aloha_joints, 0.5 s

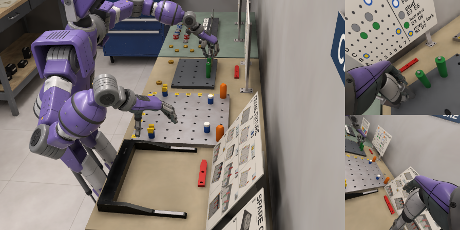R joints 20 59 36 114 90 -91 -20, 388 -383 243, 14 10 -98, 81 56 17, 96, tips 15 -12 123, 21 106 124, 4 106 125, -13 107 122. L joints 91 79 -92 77 93 -35 -4, 500 518 63, 0 0 -100, -100 0 0, 17, tips 15 -28 124, 24 -60 126, 7 -61 125, -10 -40 63. Torso joints 494. Base. Camera 626 -1335 924, -15 82 -55, 99 15 -6
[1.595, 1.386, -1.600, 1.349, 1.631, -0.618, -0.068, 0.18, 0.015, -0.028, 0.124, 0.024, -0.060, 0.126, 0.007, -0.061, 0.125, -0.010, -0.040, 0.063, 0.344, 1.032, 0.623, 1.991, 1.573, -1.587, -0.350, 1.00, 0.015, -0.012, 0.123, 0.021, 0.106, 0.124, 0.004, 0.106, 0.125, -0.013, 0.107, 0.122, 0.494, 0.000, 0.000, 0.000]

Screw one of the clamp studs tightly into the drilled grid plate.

[1.620, 1.402, -1.580, 1.371, 1.614, -0.664, -0.054, 0.03, 0.017, -0.040, 0.121, 0.022, -0.053, 0.124, 0.006, -0.056, 0.123, -0.010, -0.040, 0.059, 0.343, 1.031, 0.625, 1.991, 1.573, -1.588, -0.352, 1.00, 0.015, -0.012, 0.123, 0.021, 0.106, 0.124, 0.004, 0.106, 0.125, -0.013, 0.107, 0.122, 0.494, 0.000, 0.000, 0.000]
